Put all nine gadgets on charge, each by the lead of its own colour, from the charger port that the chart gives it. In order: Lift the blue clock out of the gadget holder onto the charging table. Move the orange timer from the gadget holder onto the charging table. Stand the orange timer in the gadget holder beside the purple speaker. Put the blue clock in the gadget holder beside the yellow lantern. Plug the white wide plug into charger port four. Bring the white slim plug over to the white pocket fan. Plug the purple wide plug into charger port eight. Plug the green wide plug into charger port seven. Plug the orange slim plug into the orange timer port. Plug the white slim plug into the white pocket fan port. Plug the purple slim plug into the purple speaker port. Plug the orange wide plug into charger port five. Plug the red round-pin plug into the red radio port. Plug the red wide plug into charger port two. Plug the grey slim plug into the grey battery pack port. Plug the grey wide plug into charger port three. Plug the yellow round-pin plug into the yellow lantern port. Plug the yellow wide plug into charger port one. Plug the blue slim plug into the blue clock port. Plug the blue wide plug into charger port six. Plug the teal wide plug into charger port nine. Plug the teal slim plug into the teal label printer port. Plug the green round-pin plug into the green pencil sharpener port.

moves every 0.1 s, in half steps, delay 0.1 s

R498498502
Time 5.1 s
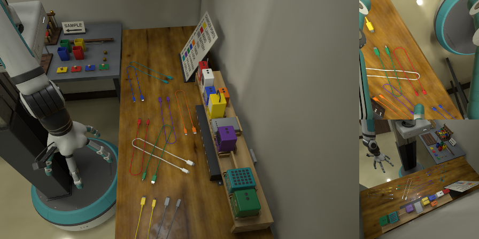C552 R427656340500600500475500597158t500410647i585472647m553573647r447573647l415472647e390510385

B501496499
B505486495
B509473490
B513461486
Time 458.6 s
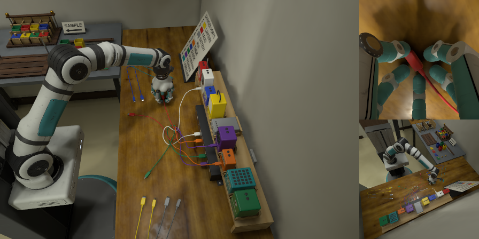C552 R481721465500600504517503402033t500468646i520493647m512517647r488517647l482494647e418614396

Ri495502500m497496500r503496500
R498506496500500502500i495502500m497496500r503496500
Rt500501500i498501499m499498499r501498499l503501498
Rt500502500i498500499m499498499r501498499l504501498
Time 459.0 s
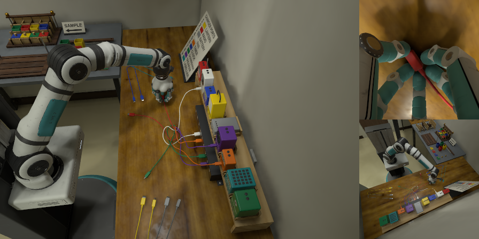C552 R481721465499600504517504402025t500469646i515495647m509512647r491512647l487496647e418614396

Ri499500499
R498506496
R498504494t500503500i497501499m498497499r501498499l505501498
R498496492t500506498i493502496m495494496r504494496l509502495
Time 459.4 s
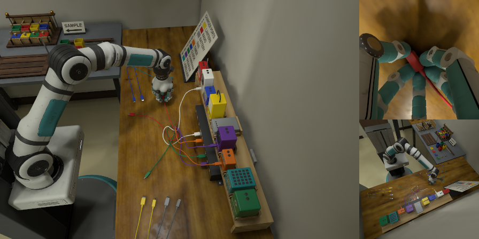C552 R481721465499600504517505402024t500469646i514496646m509512646r492512646l488497646e418614396

R500488488i492502496m495493496l510502495
R503482480t500506498m495494496r504494496l510503495
R503478472t500502500i496501498m497497498r502497499l507502497
R503476466t500501500
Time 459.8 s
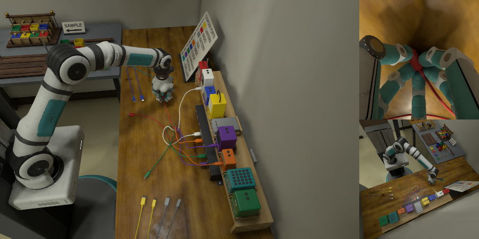C552 R482718462499600504517504402016t500475645i513495646m507509645r493509644l489496647e417612394

R503478466i495502497
R503488478m497497498r503497498l508503496
hold
R498498498
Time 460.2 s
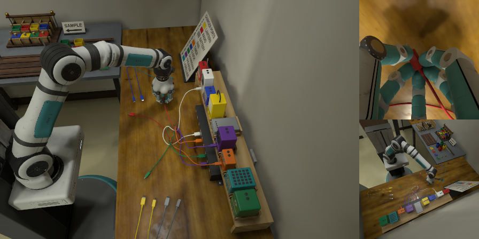C552 R482715457499600504517504402017t500474645i513495646m508509645r493509645l489496647e416610391

R498498498
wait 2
R498496498i496502498m498498499r502499499l506503496
Rt500500501m498499499l506502497
R498496498r501499499
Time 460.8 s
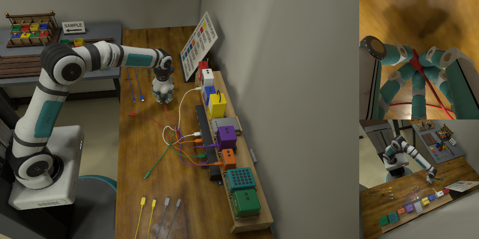C552 R482715457499600503517504402017t500474645i514495646m508509645r493509645l489496647e416610391

R498496498t500499501i497501499m498499500r501499500l505502498
hold
Rm498499500r501499500
hold
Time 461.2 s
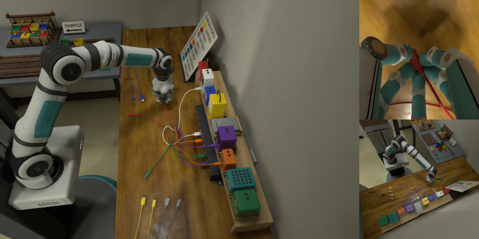C552 R482715457499600503517504402018t500474646i514495647m508510646r492509646l488496648e416610391

hold
Ri497501499r501500500l505502498
R500496498t500503499i493503497m496496497r504496498l509503495
Rt500504499i491503496m495495497r505495497l510504495
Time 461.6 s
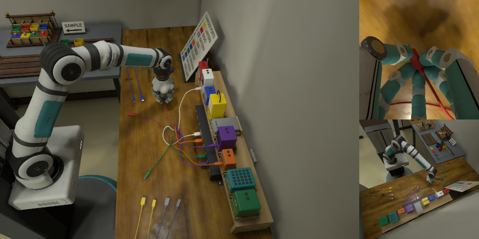C552 R482715457499600503517504402018t500474646i514495647m508509646r492509646l489496648e416610391

R498496498t500503499i492503496r504495497
R498496498t500503499i491503495m495495496l511504494
Rm495494496r504495497
hold
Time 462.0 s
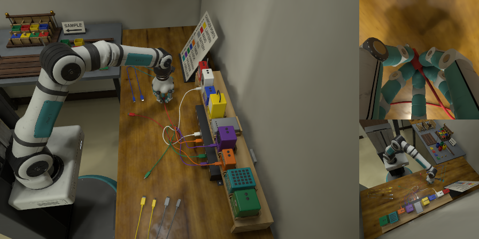C552 R482715457499600503517504402015t500476645i513495647m507508646r493508646l489496648e416610391

hold
R498496498t500502500i492503497m496496498r503496498l510504495
Rt500501500i493502497m496497498r503497498l508503496
R498494498
Rm496497498r503497498
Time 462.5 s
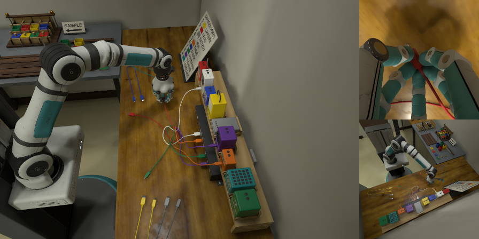C552 R482714457499600503517504402015t500476646i513495647m508509646r493509646l489496648e416609390

Ri494502498m497497499r502498499
Rt500500499m497498499l507503497
Rt500499500i495502498
Rr502498499
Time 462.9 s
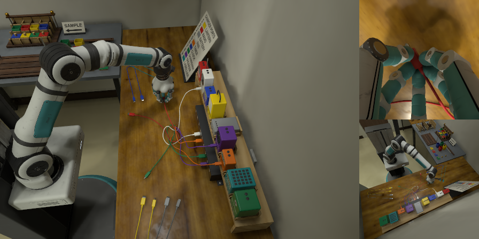C552 R482714457499600503517504402016t500476645i513495648m508509647r493509647l489496649e416609390

Rt500500501
Rt500501500i494502497m497497498r503497498l508503496
Rt500505498i489504494m494493495r506493495l513505493
R498496498t500507497i485505492m491490493r508490493l517506490
